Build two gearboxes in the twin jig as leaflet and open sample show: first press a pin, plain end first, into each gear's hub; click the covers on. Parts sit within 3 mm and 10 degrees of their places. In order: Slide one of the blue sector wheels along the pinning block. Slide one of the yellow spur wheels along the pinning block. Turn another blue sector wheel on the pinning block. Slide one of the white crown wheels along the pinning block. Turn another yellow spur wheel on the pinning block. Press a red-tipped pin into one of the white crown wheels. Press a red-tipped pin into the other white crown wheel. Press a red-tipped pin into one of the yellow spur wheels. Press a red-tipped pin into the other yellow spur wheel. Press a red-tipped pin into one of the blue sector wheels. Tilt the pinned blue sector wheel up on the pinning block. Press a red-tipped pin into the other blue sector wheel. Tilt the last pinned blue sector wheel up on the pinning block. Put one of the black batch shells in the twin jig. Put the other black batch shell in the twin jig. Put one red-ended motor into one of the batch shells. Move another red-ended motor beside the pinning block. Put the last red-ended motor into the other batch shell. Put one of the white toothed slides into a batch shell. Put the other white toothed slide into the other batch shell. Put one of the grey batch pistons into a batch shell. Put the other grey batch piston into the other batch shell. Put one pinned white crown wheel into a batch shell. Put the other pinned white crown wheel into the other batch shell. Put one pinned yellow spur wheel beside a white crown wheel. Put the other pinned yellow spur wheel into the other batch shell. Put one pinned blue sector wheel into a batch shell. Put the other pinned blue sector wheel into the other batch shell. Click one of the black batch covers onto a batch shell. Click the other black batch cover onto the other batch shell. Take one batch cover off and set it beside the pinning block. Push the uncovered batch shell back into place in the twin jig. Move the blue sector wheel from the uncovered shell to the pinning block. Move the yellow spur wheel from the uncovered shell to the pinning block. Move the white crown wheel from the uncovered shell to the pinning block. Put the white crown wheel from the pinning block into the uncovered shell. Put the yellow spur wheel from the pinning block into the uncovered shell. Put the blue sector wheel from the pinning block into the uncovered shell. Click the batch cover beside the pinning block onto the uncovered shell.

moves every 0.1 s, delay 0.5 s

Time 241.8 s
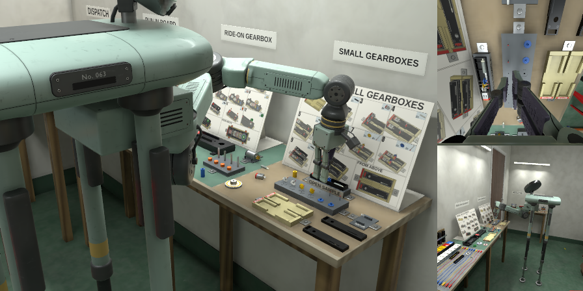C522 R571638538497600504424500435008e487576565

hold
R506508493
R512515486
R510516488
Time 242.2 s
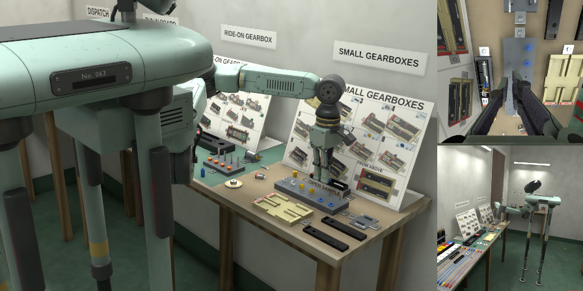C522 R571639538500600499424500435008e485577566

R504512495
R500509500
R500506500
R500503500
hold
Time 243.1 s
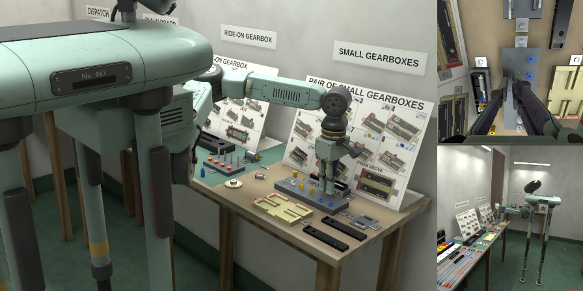C522 R575647534500600500424500435008e490580565

hold
hold
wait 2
R500494500
R499487500
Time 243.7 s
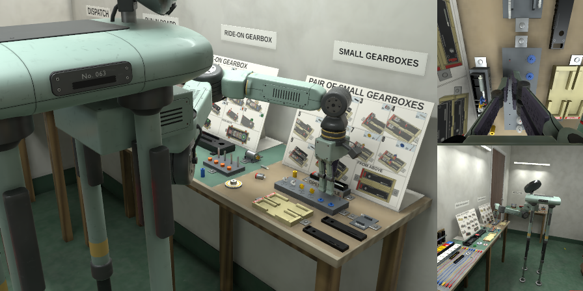C522 R575647535500600500424500435002e490580566

R495481496
R489479491
R485482487
R483487486
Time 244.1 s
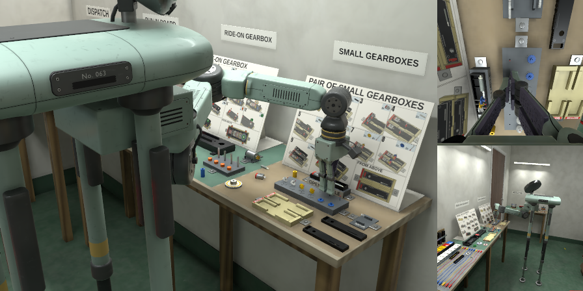C522 R575647535500600500424500435000e490580565

R487494489
R492499493
hold
hold
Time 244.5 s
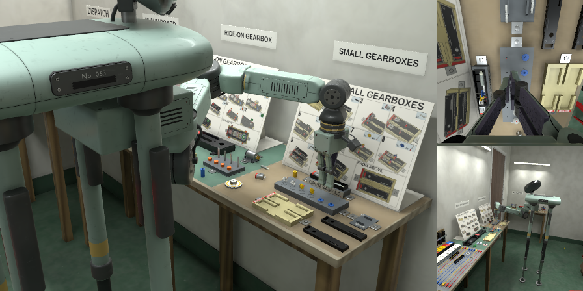C522 R572639532500600500424500435000e487576565

hold
hold
hold
hold
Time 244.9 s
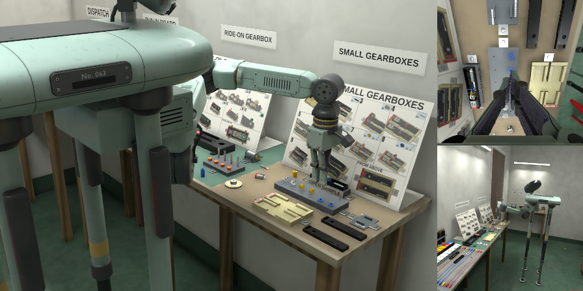C522 R567637528500600500424500435000e484574565

R500507500
R501514500499500501500
R501515500
R501511500
R500508499
R500506500
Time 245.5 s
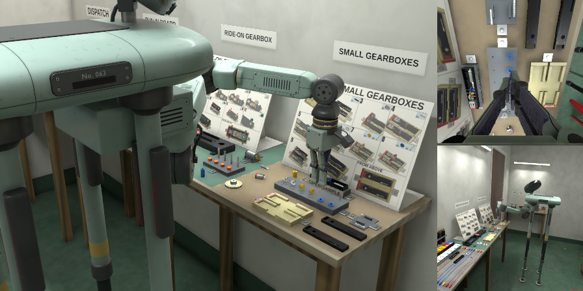C522 R567637528500600500424500435000e484575565

R500504500
hold
hold
R499497500501500500500
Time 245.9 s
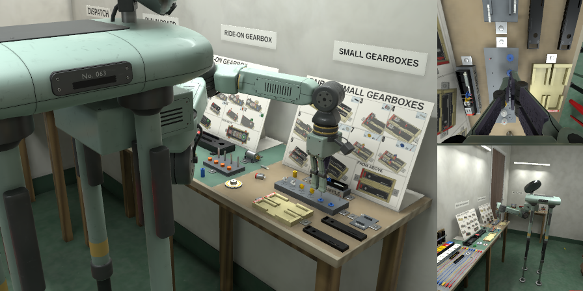C522 R567642528499600499424498435000e485577566

R499491500501500499500
R500484500501500499500
R500482500
R500489500
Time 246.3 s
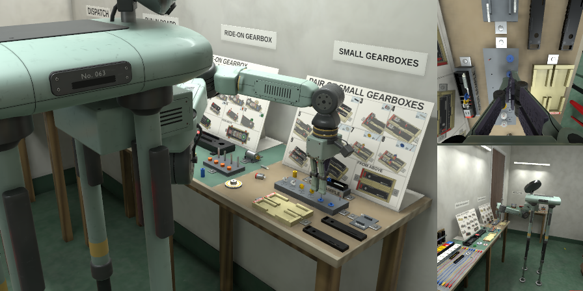C522 R567643528499600499424499435000e485578566

R500496500
hold
hold
hold
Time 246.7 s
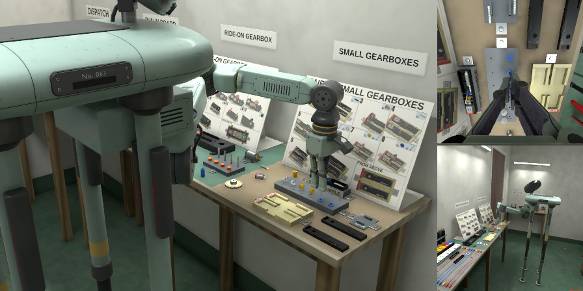C522 R567638528500600500424500435000e485575565

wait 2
R500507500
R500514500501500500500
R500515500
R500511500
R500507500
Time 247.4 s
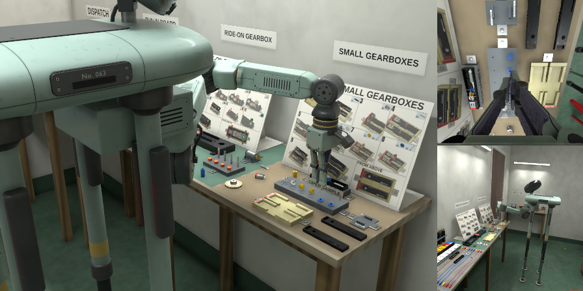C522 R567637528500600500424500435000e485574565

R500506500
R500504500
hold
hold
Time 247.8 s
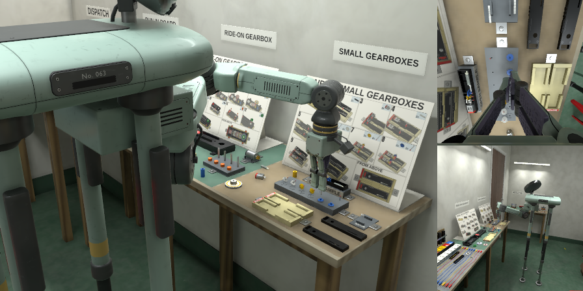C522 R567641528500600501424501435000e485576565

R500502500
R500504501499500500500
R500506500
R500507500
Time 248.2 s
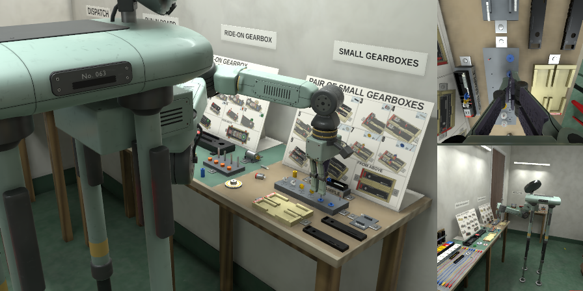C522 R567644528500600501424501435000e485577565

R500507500
R500505500
R500503500
hold
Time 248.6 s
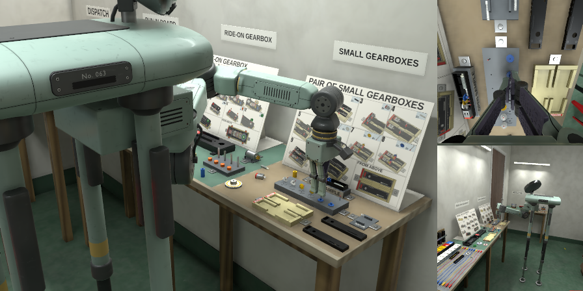C522 R567645528500600500424500435000e485578566

hold
hold
R500500500500500500510
R500500500500500500503
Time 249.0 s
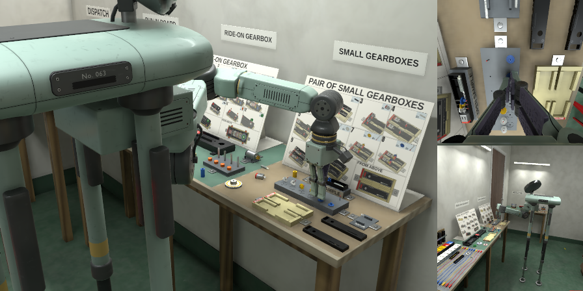C522 R567647528500600500424500435000e485579566

R500498500
R500495500
R498494498
R495496495
R495500495
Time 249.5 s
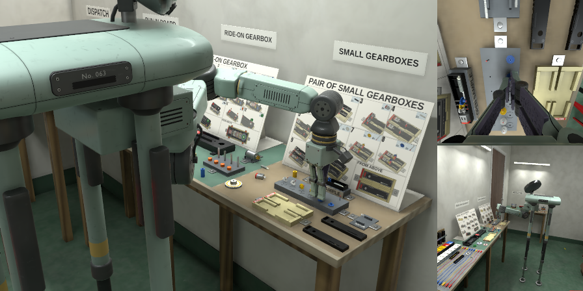C522 R567647528500600500424500435008e485579566

R497503497
R499506499
R500509500
R500509500
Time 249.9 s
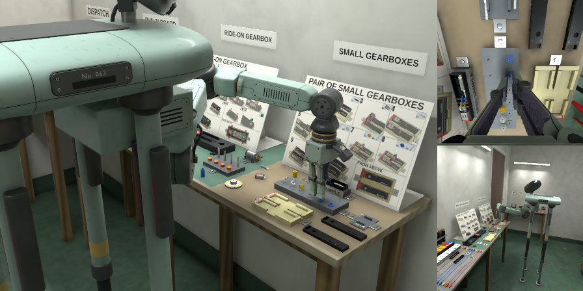C522 R566645527500600500424500435008e485578566

hold
hold
hold
R500501500
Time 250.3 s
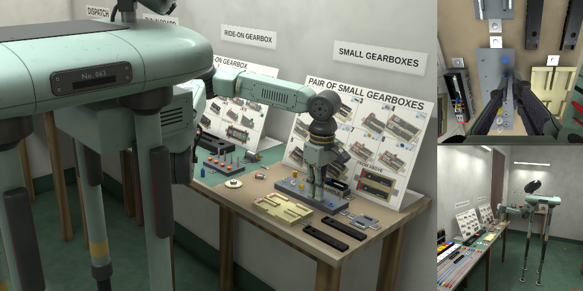C522 R566647526500600500424500435008e485579566

R500496500
R503496503
R505497506
R504501505
R502505502
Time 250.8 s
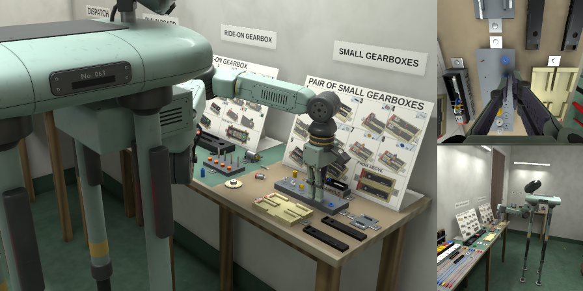C522 R566647526501600500424501435008e484579566

R500506500
R500505500
R500503500
hold
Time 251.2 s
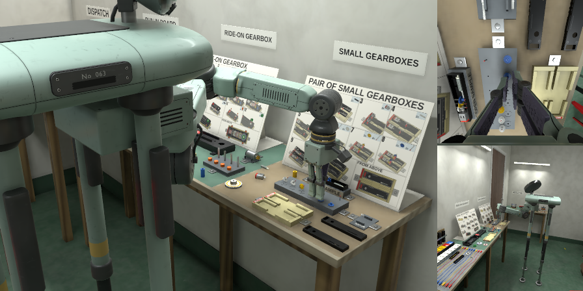C522 R567646528500600500424500435008e485579566

hold
R500500500500500500492
hold
hold
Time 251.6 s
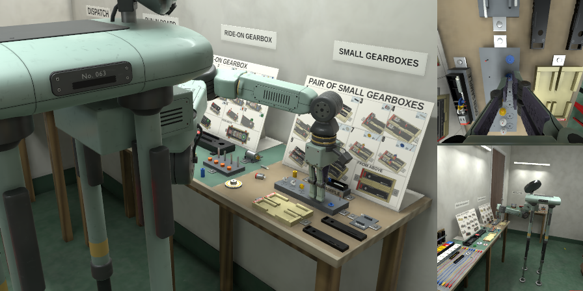C522 R567648528500600500424500435008e485579566

hold
hold
hold
hold
hold
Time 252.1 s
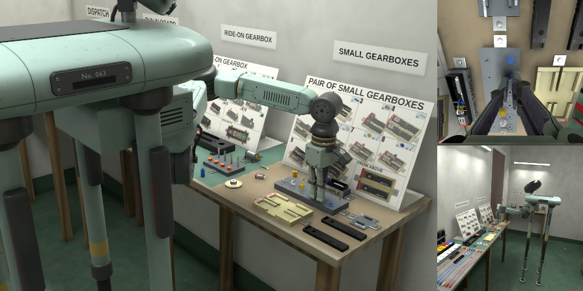C522 R567648528500600500424500435005e485579566

R500495500
R500490500
R500489500
R500491500501500501500
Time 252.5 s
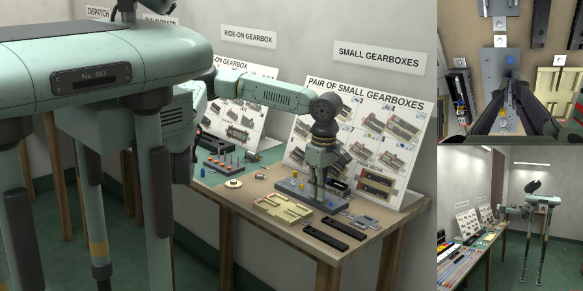C522 R567648528500600500424500435004e485579566

R502493501507500506500
R504495502513500511500
R505498502519500516500
R506500503521500518500
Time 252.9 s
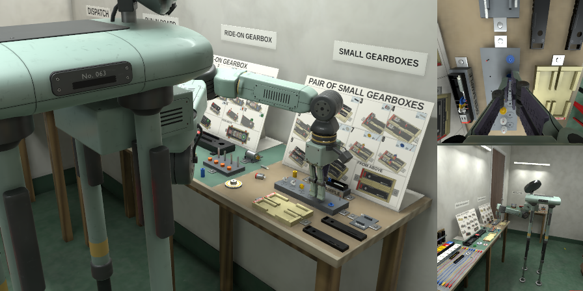C522 R567646528500600500424500435004e485578566

R506501503523500519500
R506503502524500519500
R506505500523500518500
R505505498520500516500
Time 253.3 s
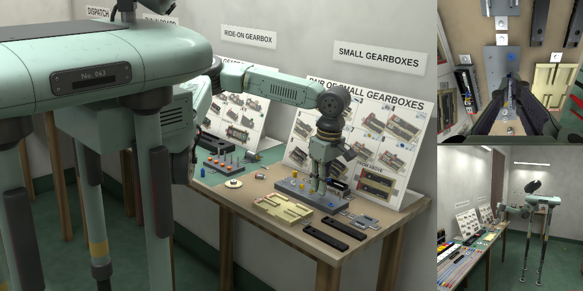C522 R568643529489599512424500435004e498571560

R503505498513501510500
R501504499505501504500
hold
R500501500499500500512
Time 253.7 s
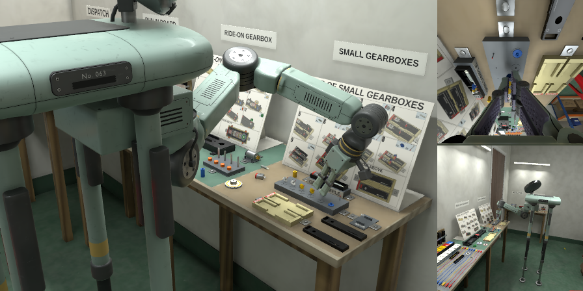C522 R571644530464583542424500435004e521568547

R500500500
R500499499
hold
hold
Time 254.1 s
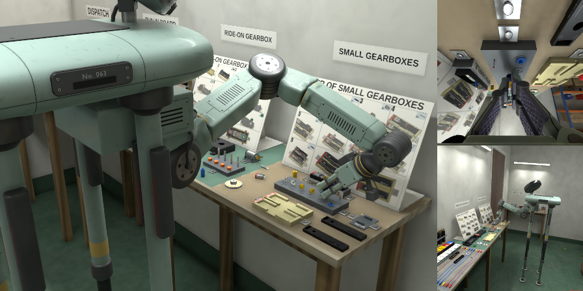C522 R572646529454570555424500436004e529570542

hold
R502496499496500496491
R504492498492500492500
R504490499488499489500
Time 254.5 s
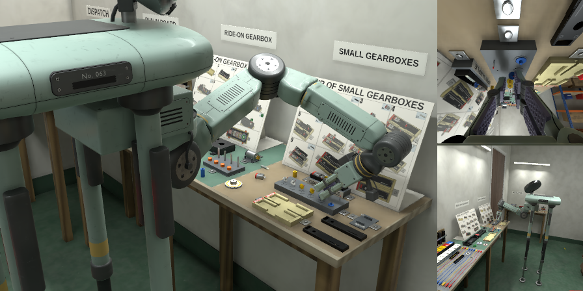C522 R572646529454571554424500436018e529570542

R503491500485500488500
R503491502484500488500
R503491503484500487500
R504493504485500487500
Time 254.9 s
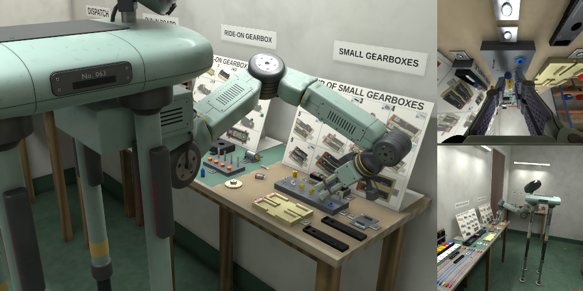C522 R572645529457574551423500436014e526569544

R505494505485500487500
R506495505485500487500
R506496506485500488500
R504501505486500489500
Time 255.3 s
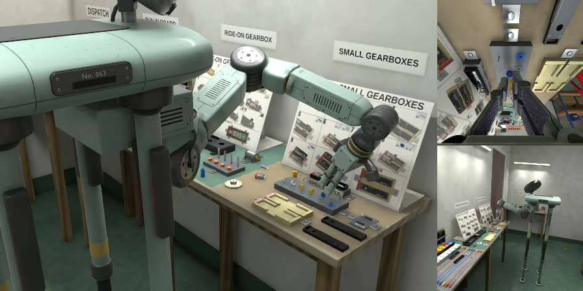C522 R574641529471589534424500435008e513567552

R504505504488500490500
R502504502493500494500
hold
hold
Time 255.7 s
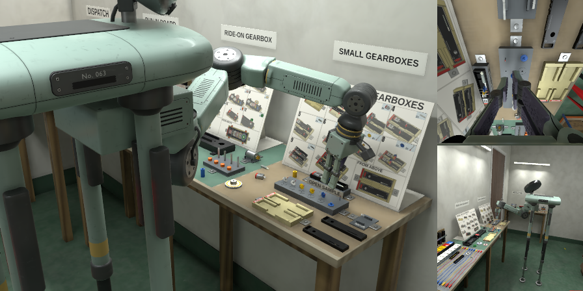C522 R576638531489598514424501435008e499570560

hold
hold
hold
hold
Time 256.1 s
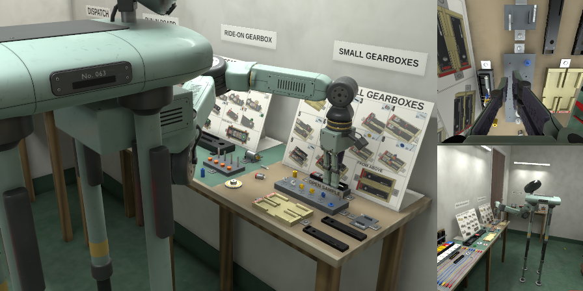C522 R577639532500600500424500435008e492575564

R506508493
R511515487
R509517489
R504513496
R500509499
R500506500
hold
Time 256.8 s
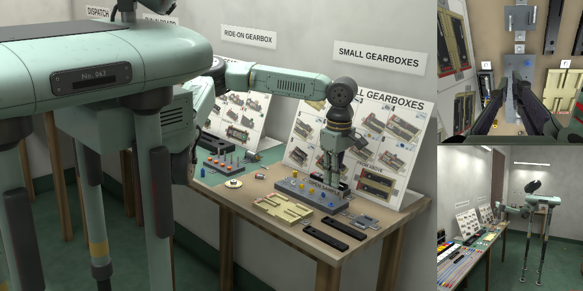C522 R579641530500600500424500435008e496577563

R500501501
hold
hold
R500500500500500500492
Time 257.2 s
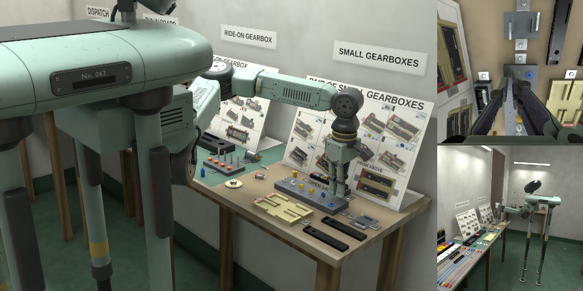C522 R580646528500600500424500435008e497578563

hold
hold
hold
hold
hold
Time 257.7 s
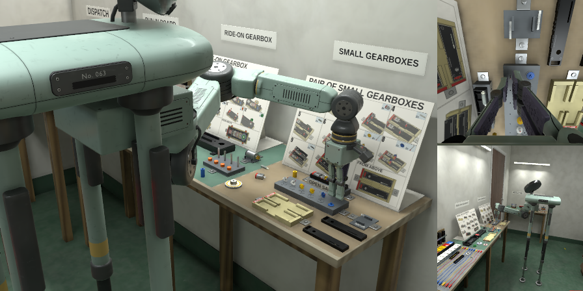C522 R580647528500600500424500435008e497579563

hold
hold
hold
hold
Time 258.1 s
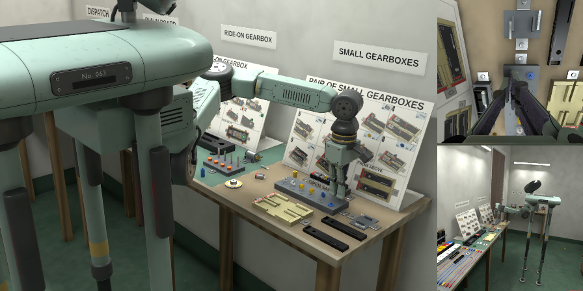C522 R580647528500600500424500435001e497579563

R500494500
R499487499
R495481495
R489479491
R485482487
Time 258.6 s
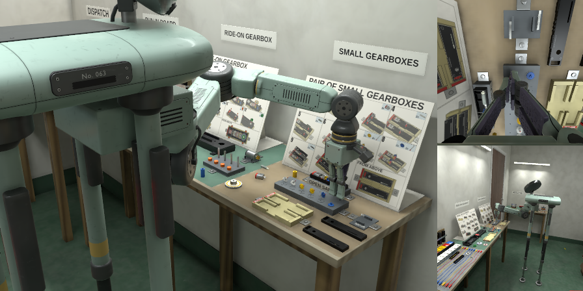C522 R580647528500600500424500435000e497579563

R483488486
R487495489
R492498493
R497500497
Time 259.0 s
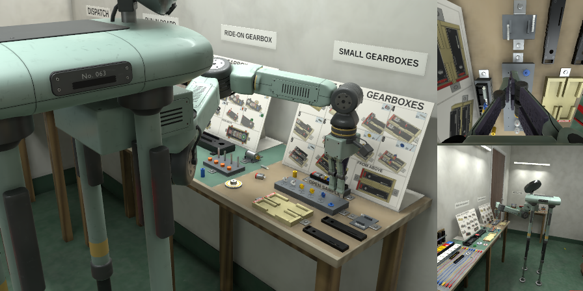C522 R578640526500600500424500435000e495575563

hold
hold
hold
hold
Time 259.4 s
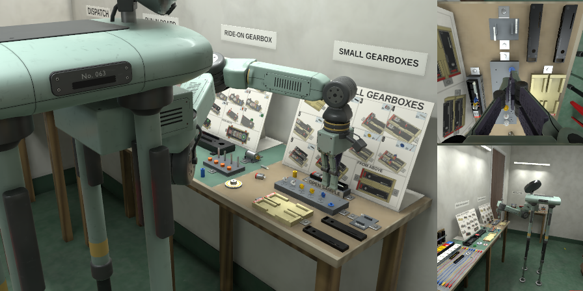C522 R573637522500600500424500435000e492572563

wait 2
R500503499
R501507499501500501500
R501510499
R501510500501500500500
R500509500501500500500
R500508500
